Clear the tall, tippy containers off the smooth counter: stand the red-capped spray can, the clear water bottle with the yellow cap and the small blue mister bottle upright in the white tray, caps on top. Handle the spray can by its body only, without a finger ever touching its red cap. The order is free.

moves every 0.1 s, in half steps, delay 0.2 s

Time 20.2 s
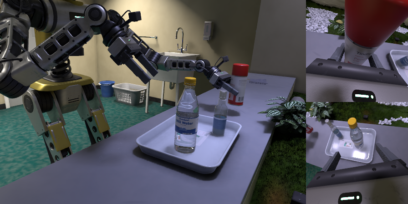C516 R501527402571569487482500402108e404530395 L593555476566544439432500427066e501533555

L417498431500524500500
L417500431500522500500
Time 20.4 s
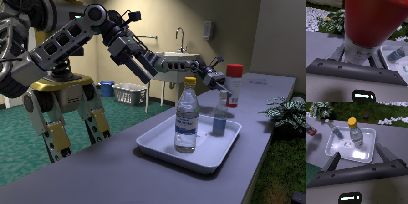C516 R501527402571569487482500402108e404530395 L584554468561544434426500432066e499535555

L417498431498522500500
L417498431498522500500
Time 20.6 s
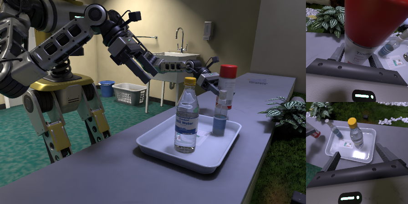C516 R501527402571569487482500402108e404530395 L575555461555544429421500439066e497536554

L417498431500522500500
L417498433500520500500
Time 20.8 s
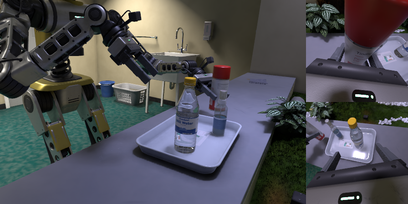C516 R501527402571569487482500402108e404530395 L566555453549543424416500446066e496538553

L423498438500518500500
L428500442500516500500
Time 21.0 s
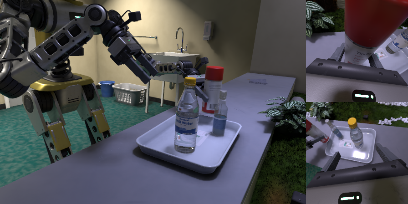C516 R501527401571569487482500402108e404530395 L554555444541544420411500454066e495540550

L440506449498514500500
L451520460500510500500
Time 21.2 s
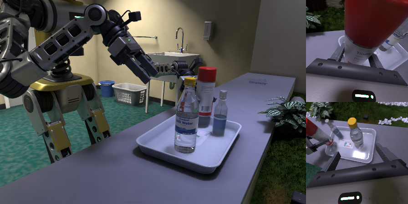C516 R501527401571569487482500402108e404530395 L548555439538544418409500458066e493541547

L468532475500506500500
L481540486500504500500
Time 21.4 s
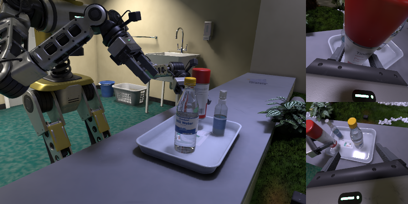C516 R501527401571569487482500402108e404530395 L542558433534544417407500463066e492543544

L492538495
L498530500
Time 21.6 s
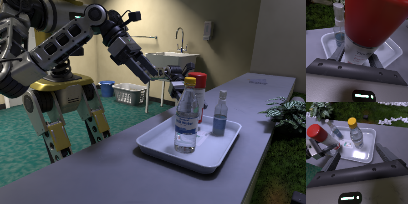C516 R501527401571569487482500402108e404530395 L541561432533544416407500463066e491544543

L500520500
L500512500500500500527
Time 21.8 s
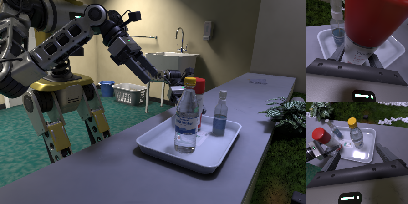C516 R501527401571569487482500402108e404530395 L540565432533544416407500464066e490544543

L500504500
hold
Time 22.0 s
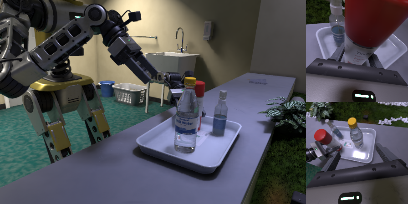C516 R501527402571569487482500402108e404530395 L540566432533543416407500464073e490544543

hold
hold
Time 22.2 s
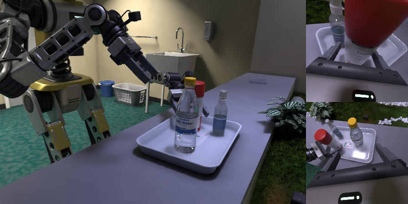C516 R501527402571569487482500402108e404530395 L540566432533543416407500464093e490544543

hold
L497496508
L495490516
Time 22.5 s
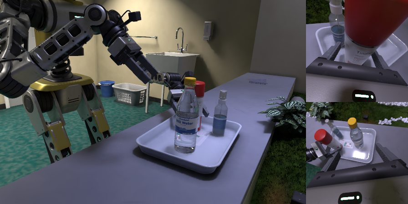C516 R501527402571569487482500402108e404530395 L540567432533544416407500464093e490544543

L490480527
L483472539
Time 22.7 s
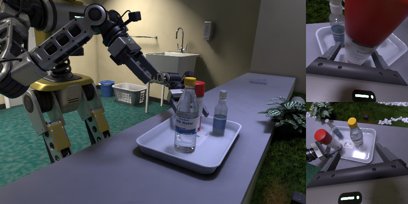C516 R501527401571569487482500402108e404530395 L540566433533544416407500464093e489544544

L478462554e497492560
L475452566504500502507
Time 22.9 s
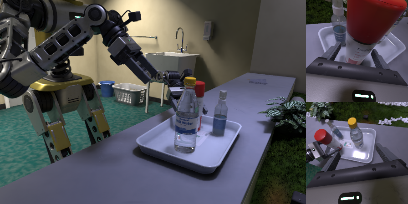C516 R501527401571569487482500402108e404530395 L538563437533544416407500464093e488544549

L475446568513500507500
L475446562525500510508
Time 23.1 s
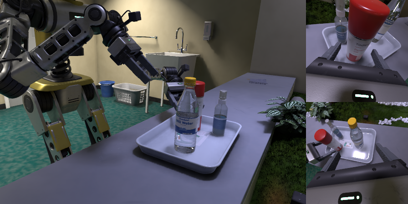C516 R501527401571569487482500402108e404530395 L536559444533544417407500463093e488543557

L480450553527500510500
L483456543523500508500
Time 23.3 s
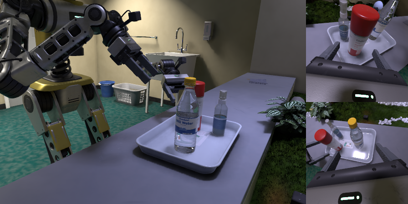C516 R501527402571569487482500402108e404530395 L533553451532551420407500463108e491540562

L490468529516502505500
L495480518508502505500
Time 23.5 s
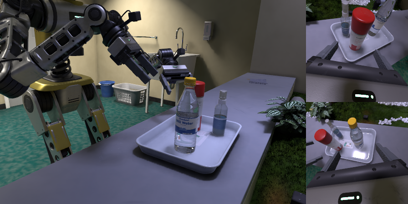C516 R501527402571569487482500402108e404530395 L531547457530559425407500463108e494536563

L497490508504500502500
hold
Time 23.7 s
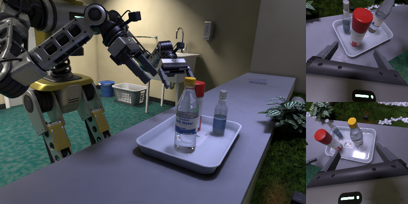C516 R501527402571569487482500402108e404530395 L530544460528563428407500464108e496534564

hold
hold
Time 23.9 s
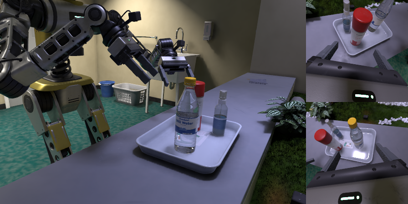C516 R501527402571569487482500402108e404530395 L529543460528564429407500464108e496534564

hold
hold
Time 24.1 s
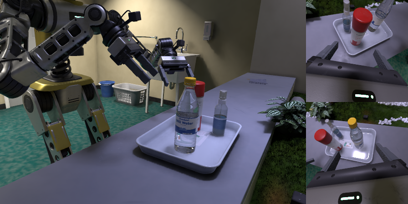C516 R501527402571569487482500402108e404530395 L529543460528564429407500464108e496534564

hold
hold
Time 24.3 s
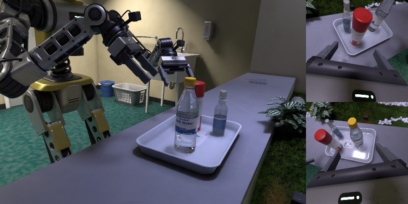C516 R501527402571569487482500402108e404530395 L529543460528564429407500464108e496534564

hold
hold
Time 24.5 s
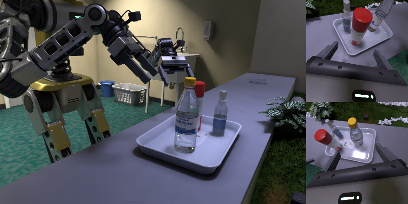C516 R501527402571569487482500402108e404530395 L529543460528564429407500464108e496534564

hold
hold
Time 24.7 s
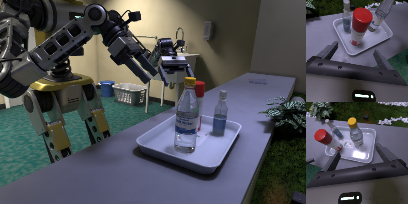C516 R501527402571569487482500402108e404530395 L529543460528564429407500464108e496534564

done
